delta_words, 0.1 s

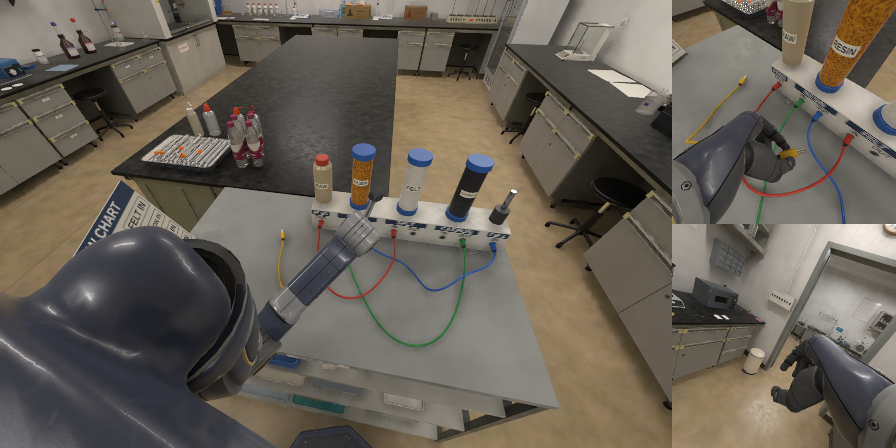R 525 432 -291, 35 84 -42, 17 -50 -85, 15, tips 15 26 124, 15 69 126, 7 43 74, -10 40 66, -22 39 59. L 79 562 458, 54 81 23, 72 -31 -62, 2, tips 16 -35 124, 16 -58 125, 7 -45 63, -10 -43 56, -22 -42 51. Base. Head 39 46. Camera 693, 0 72 69, 100 0 0

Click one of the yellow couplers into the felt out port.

R right 0 open 1t500500501i500500500m500500500r500500500l500500500 L right 50 down 10 away 5 tipnear 3 ccw 9 tipright 4 close 2t504473489i505526488m500501501r500500500l501501500 B500500500
